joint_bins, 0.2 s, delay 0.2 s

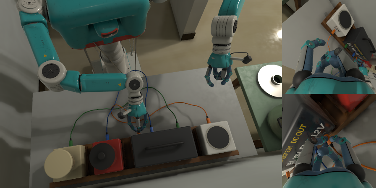R joints 96 14 -80 74 43 -84 -87, 609 34 61, 73 -11 -68, -67 10 -74, 0, tips 0 -13 123, 12 0 124, 0 -17 79, -10 0 123. L joints 103 96 -86 117 -99 56 46, 537 377 188, 66 -6 -75, 75 -5 66, 0, tips 0 -17 96, 21 0 123, 0 16 68, -21 0 123. Torso joints 292. Base. Camera 724 9 840, -32 9 -94, 26 97 1

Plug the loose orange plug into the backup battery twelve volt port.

128 128 128 127 128 129 127 0 128 128 128 128 128 128 128 128 128 128 128 128 128 128 128 128 128 128 128 1 128 128 128 128 128 128 128 128 128 128 128 128 128 128 128 128
